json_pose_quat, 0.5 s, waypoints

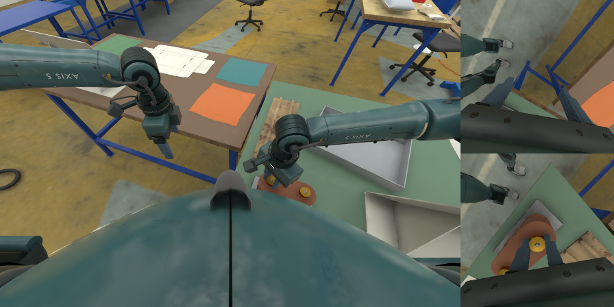R 335 -122 946, 0 0 -100, 83 56 0, 27. L 414 166 1034, 0 0 -100, 100 4 0, 86. Base. Head 0 55. Camera 102 0 1419, 57 0 -82, 0 -100 0
{"right": {"position": [0.335, -0.122, 0.946], "rotation": [0.000, -0.467, -0.884, 0.000], "gripper": 0.027}, "left": {"position": [0.414, 0.166, 1.034], "rotation": [0.001, 0.693, 0.721, 0.001], "gripper": 0.086}, "base": [0.000, 0.000, 0.000], "head": [0.001, 0.960]}

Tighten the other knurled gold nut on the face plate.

{"right": {"position": [0.335, -0.122, 0.947], "rotation": [0.001, -0.601, -0.799, 0.000], "gripper": 0.000}, "head": [0.001, 0.959]}
